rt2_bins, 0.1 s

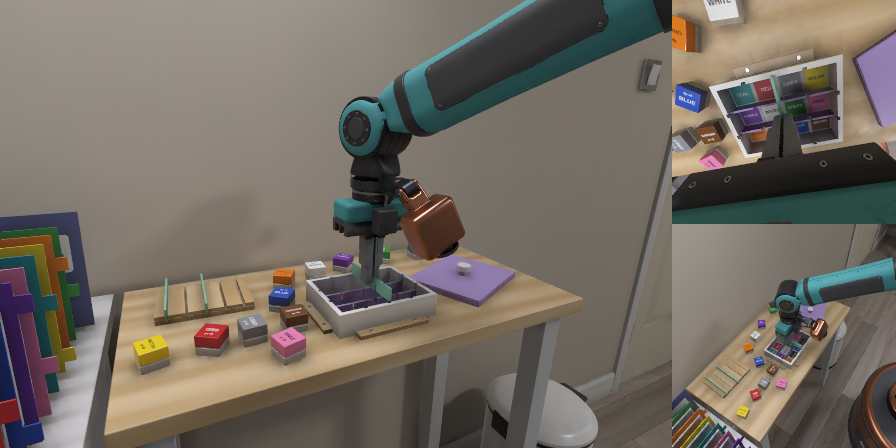R 666 144 58, -1 0 -100, -15 -99 0, 2. Camera 234 505 294, 80 -54 -27, -56 -83 1

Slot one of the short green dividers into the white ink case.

0 128 128 126 128 128 128 255
